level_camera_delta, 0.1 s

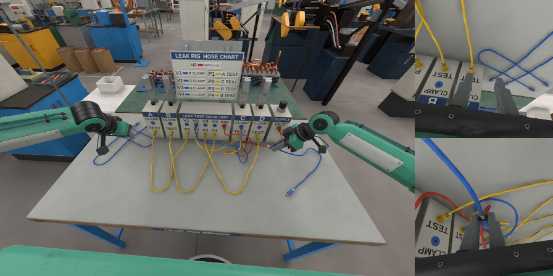R 299 507 445, -45 86 22, -45 0 -90, 14. L -339 454 462, 4 87 50, -100 0 8, 35. Base. Camera 1461, 0 71 70, 100 0 0

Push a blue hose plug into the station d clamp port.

R489495529500544501486 L500500500 B500500500
